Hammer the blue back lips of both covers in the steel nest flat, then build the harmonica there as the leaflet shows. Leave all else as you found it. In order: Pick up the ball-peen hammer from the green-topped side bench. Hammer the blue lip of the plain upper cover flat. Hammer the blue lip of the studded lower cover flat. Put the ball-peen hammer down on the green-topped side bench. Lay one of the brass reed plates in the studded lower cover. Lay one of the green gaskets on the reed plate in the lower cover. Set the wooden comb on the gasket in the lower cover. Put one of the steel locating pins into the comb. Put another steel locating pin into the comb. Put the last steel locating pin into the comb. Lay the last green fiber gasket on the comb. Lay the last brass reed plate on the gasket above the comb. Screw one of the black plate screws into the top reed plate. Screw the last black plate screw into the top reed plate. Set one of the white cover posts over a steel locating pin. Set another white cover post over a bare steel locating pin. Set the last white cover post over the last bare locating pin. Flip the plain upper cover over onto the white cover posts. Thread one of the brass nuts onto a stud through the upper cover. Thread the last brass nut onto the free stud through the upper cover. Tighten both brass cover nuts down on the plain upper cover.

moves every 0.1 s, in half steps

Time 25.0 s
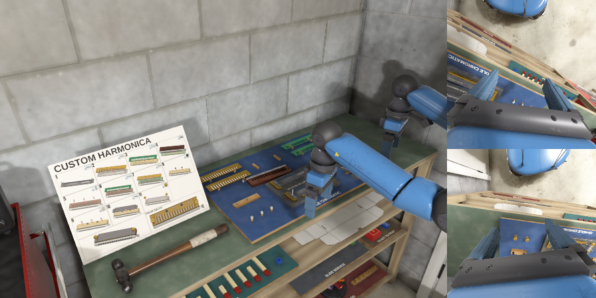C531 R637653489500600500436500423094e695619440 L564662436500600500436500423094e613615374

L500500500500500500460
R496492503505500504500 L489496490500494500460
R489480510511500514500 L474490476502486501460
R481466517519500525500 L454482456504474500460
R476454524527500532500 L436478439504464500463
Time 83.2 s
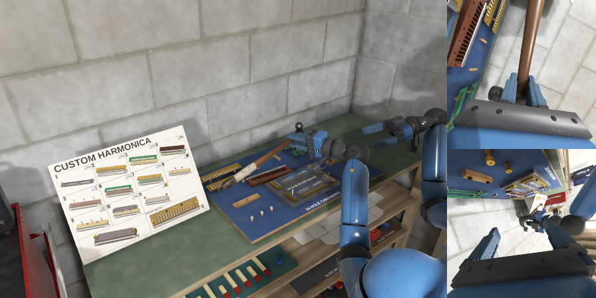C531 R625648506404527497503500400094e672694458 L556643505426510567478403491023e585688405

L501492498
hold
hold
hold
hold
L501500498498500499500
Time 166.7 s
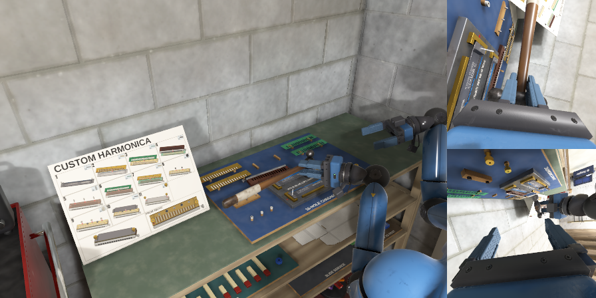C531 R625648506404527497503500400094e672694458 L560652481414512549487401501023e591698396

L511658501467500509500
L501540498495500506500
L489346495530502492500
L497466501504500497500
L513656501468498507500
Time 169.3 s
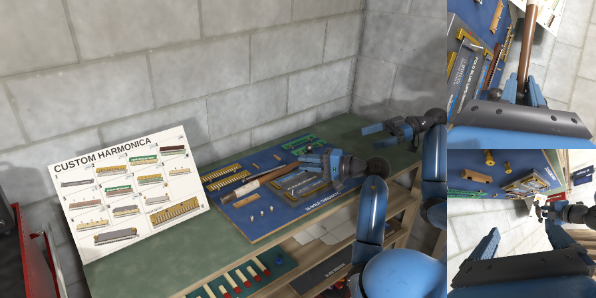C531 R625648506404527497503499400094e672694458 L560650481415516549483401503023e591697397

L512654503465500512500
L502536501493500506500
L490348493533500487500
L496468498506500496500
L512656503467500513500
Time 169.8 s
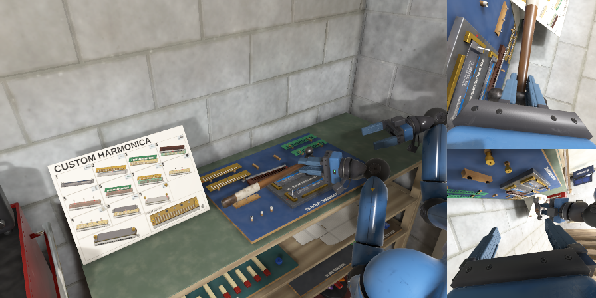C531 R625648506404527497503500400094e672694458 L561663482414519548485402512023e590698396

L502536501494500508500
L490348493530502488500
L496468498504500495500
L512656503468498511500
L502538501493500506500
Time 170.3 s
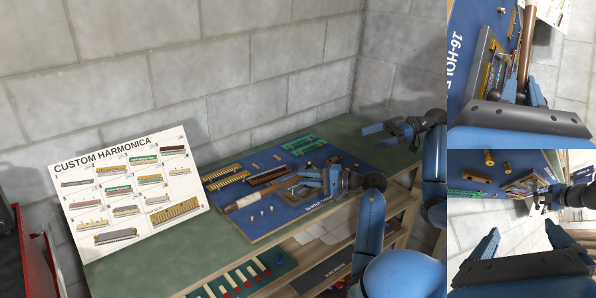C531 R625648506404527497503500400094e672694458 L561668482413515547490401513023e589703392

L490348493530502488500
L496466498504500495500
L512654503467500513500
L502538501495500506500
L490348493532500489500
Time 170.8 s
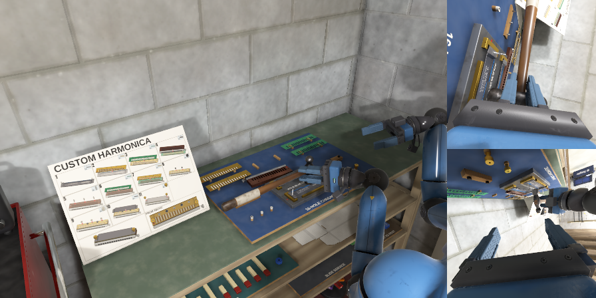C531 R625648506404527497503500400094e672694458 L560658481414517549485401508023e589702393

L498468499504500497500
L512654503467500513500
L503538499495500506500
L490348493533500487500
L496466498504500495500
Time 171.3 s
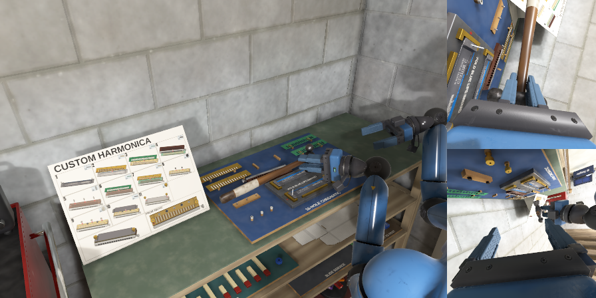C531 R625648506404527497503500400094e672694458 L560650481415516549483402503023e591697397

L512654503465500512500
L502538501495500506500
L488324492537500487500
L486324491535500486500
L496432494
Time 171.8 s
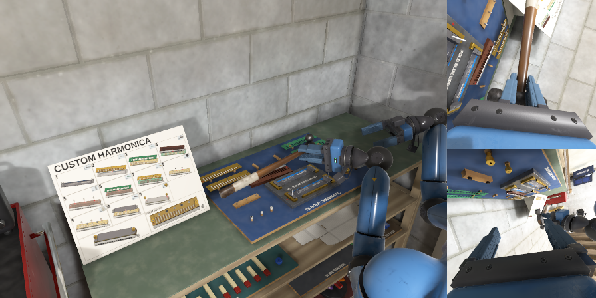C531 R625648506404527497503500400094e672694458 L559642481415515550481402497023e591693400

L499492497
hold
hold
hold
L503496499501500507500
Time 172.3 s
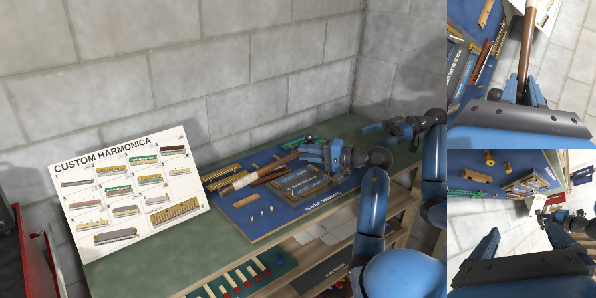C531 R625648506404527497503500400094e672694458 L559642480415514550482402497023e591693400

L504518502499500513500
L511636505476500513500
L513718506461498513500
L500542500494498504500
L492346494528502493500
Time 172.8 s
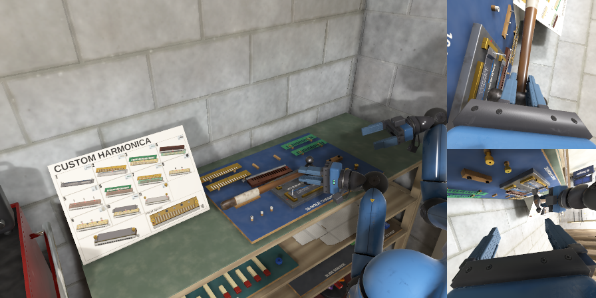C531 R625648506404527497503500400094e672694458 L561664481413513548490401509023e589703392

L498468499504502497500
L510656502471500506500
L502536501494498504500
L491346496526500492500
L498466499504500497500
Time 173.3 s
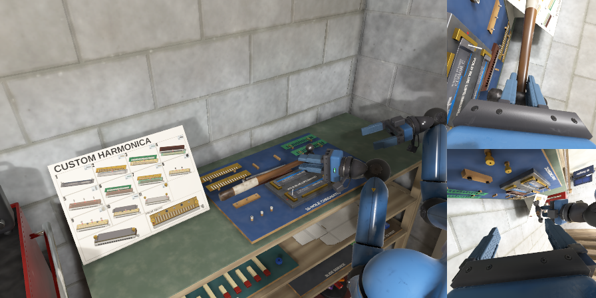C531 R625648506404527497503499400094e672694458 L560650481414512549487401501023e590698396

L509658500471500506500
L501538498496500505500
L491346496528500493500
L497466501504500497500
L511656501471500506500
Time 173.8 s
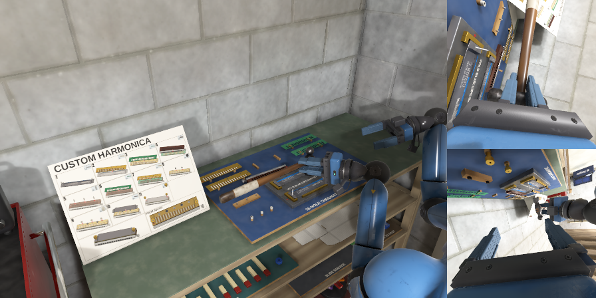C531 R625648506404527497503500400094e672694458 L561663481414515548488401510023e590699395

L503540499495500506500
L491346496529500494500
L497466501505500498500
L511656501471500506500
L501538498493500506500
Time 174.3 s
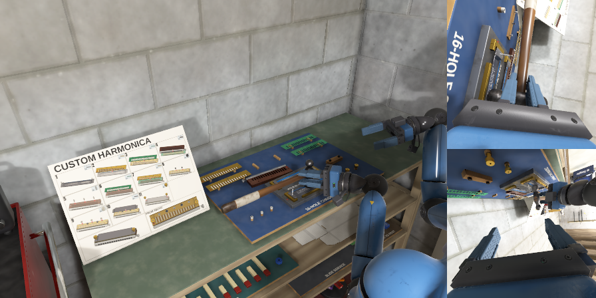C531 R625648506404527497503500400094e672694458 L561668481413514548491401512023e589704391

L491346496528502493500
L497466501504500497500
L511658501470500508500
L503538499496500505500
L491346496529500494500
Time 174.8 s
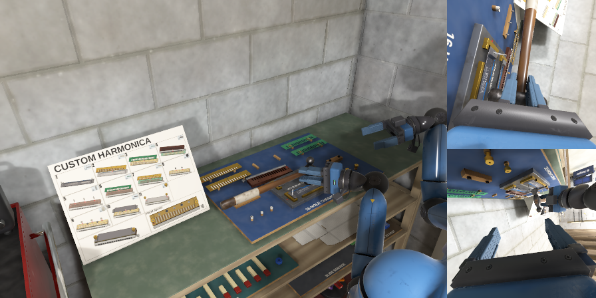C531 R625648506404527497503500400094e672694458 L561659481414513549489401506023e589703392

L496466500505500498500
L509658500471500506500
L503538499494500504500
L493346497528500493500
L497466501504500497500
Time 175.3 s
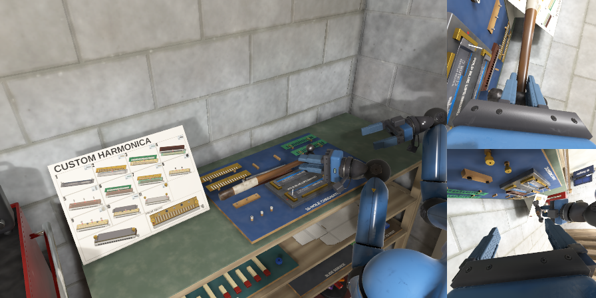C531 R625648506404527497503500400094e672694458 L560650481414512549487401501023e591698396

L509658500470500508500
L501538498496500505500
L491322496533500491500
L491322496532500493500
L498430495
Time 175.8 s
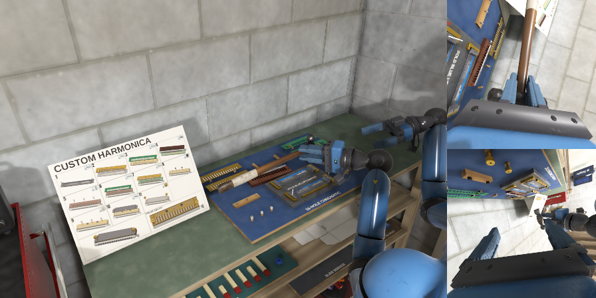C531 R625648506404527497503500400094e672694458 L560642481414510550486401496023e591694399

hold
hold
hold
hold
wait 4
R501500498e500498496 Le499498497
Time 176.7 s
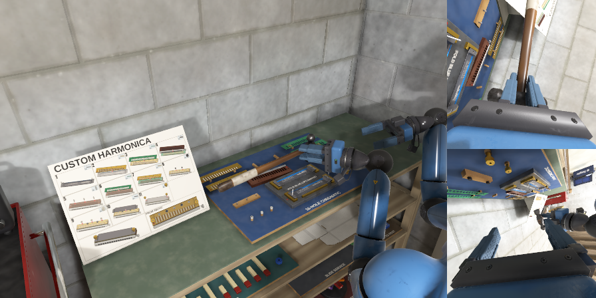C531 R625648506404527497503500400094e672694458 L560642481414510550487401496023e591694399

Re499496493
L499498497
Re499496493 Le497496492
R500500500e498492490 Le497492492
Re497490488 Le498488490
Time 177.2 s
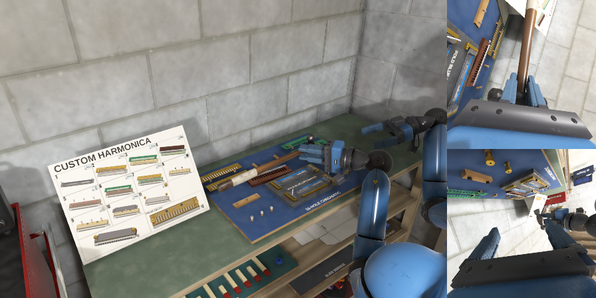C531 R625648506404527497503500400094e672692456 L560642481414509550487401496023e591692397

Re497492488 Le496490489
Re497490488 Le496488489
Re497490488 Le496488489
Re498488486 L501498498e497486488
Re497486483 Le495484487
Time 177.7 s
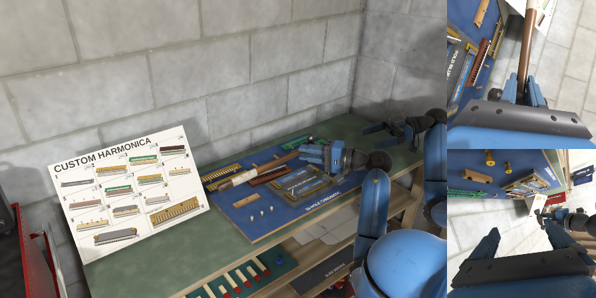C531 R625648506404527497503499400094e671689453 L560643481414510550487401496023e590689394

R501500498e497484483 Le495482487
Re497484483 Le496482485
Re497482483 Le494480484
Re496480480 Le494478484
Re496478480 Le494476484
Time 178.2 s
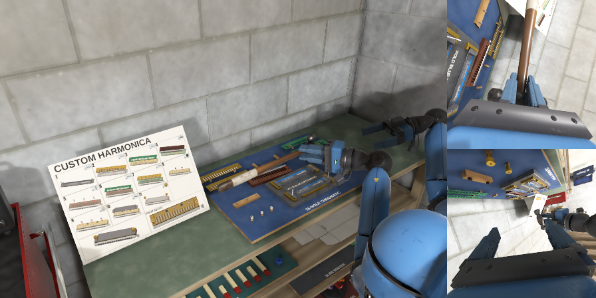C531 R625649506404527497503500400094e671684448 L560643481414510550487401496023e588683390

Re496478480 L501498498e494476484
Re495476482 Le494476484
Re495476482 Le494474484
Re497474483 Le493472486
Re497474483 Le495472487
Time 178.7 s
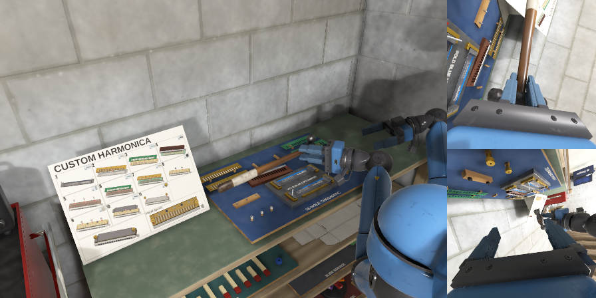C531 R625649506404527497503500400094e670678443 L560643481414510550487401496023e587676386

Re497474483 Le495472487
Re497474483 Le495472487
Re497472483 Le495470487
Re496470485 Le495470487
Re496470485 Le496468489
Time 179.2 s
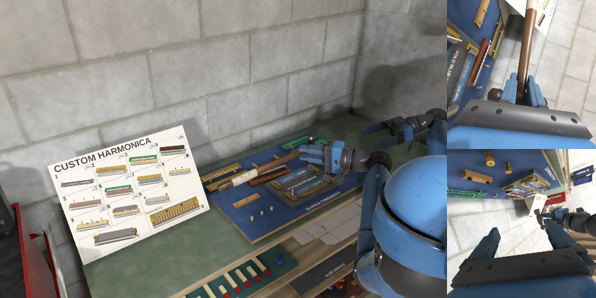C531 R625649506404527497503500400094e669670438 L560643481414509550487401496023e585668382

Re496470485 Le496468489
Re498470486 Le496468489
Re497470488 Le496468489
Re497468488 Le497468492
Re497468488 Le497466492
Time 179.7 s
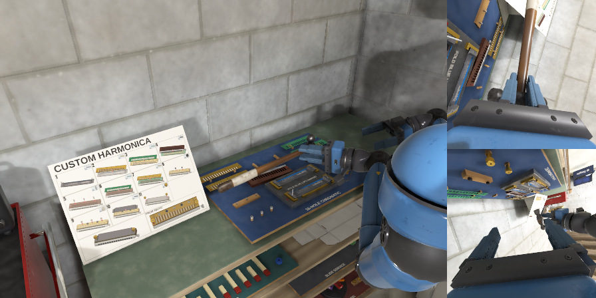C531 R625649506404527497503500400094e668661434 L560643481414509550487401496023e584659379

Re497466488 Le497466492
Re498466490 Le497464492
Re498466490 Le498464495
Re498466490 Le498464495
Re497464492 Le498464495
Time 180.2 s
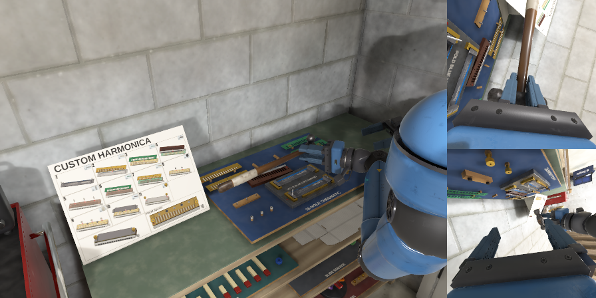C531 R625649506404527497503499400094e667652431 L560643481414510550487401496023e584649377

Re499464493 Le498462495
Re499464493 Le499462497
Re498464495 Le499462497
Re498464495 Le500462500
Re500464496 Le500462500
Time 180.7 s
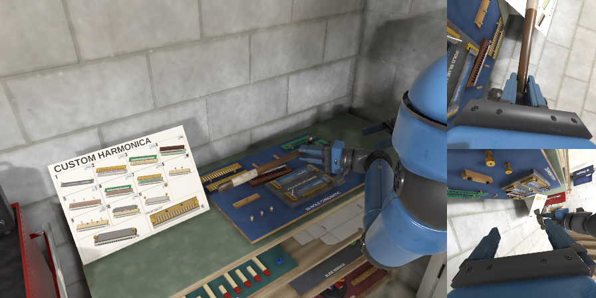C531 R625649506404527497503500400094e667642429 L560643481414509550487401496023e583639376

Re499468497 L500494500e500466500
Re499474497 Le500472500
R500496500e500478500 Le502476501
Re500478500 L501496498e502478501
Re500480500 Le502478501
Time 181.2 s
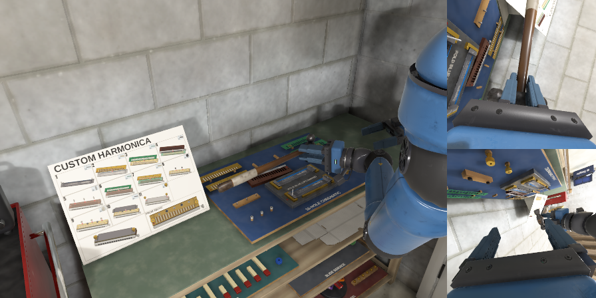C531 R625649506404527497503500400094e667634429 L560643481414509550487401496023e583631376

Re500482500 Le502480501
hold
Re500488500 Le500488500
hold
Re500490500 L501494498e501488503
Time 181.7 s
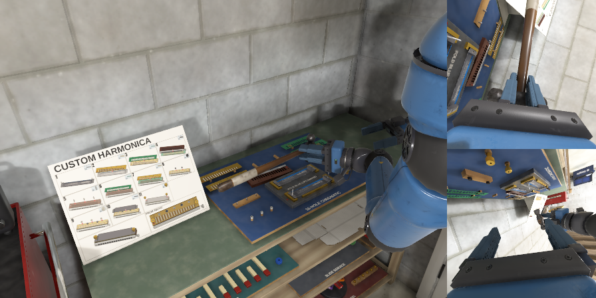C531 R625648506404527497503500400094e667630429 L560642481414509550487401495023e583627377

Le500492500
hold
hold
hold
L481504489491500496500
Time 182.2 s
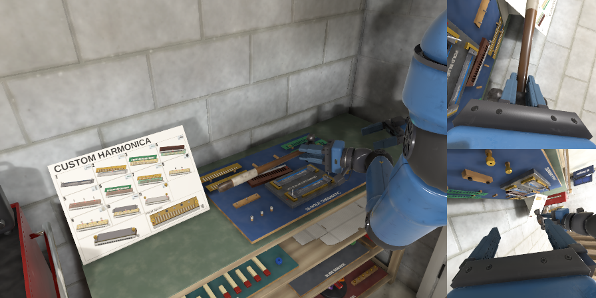C531 R625648506404527497503500400094e667629429 L559643481414511550486401497023e583626377

L461512479480502491500
L444516469472504485500
L435520460465502481500
L429524458461502479500
L429524458461504479500
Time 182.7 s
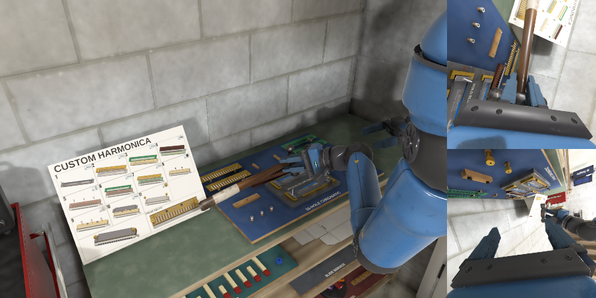C531 R625648506404527497503500400094e667629429 L542649471420541544469409528023e575632368

R501498498 L432522457461504479500
L432522457458502480500
L430522456458502480500
L430522456461504479500
L433520455461504479500
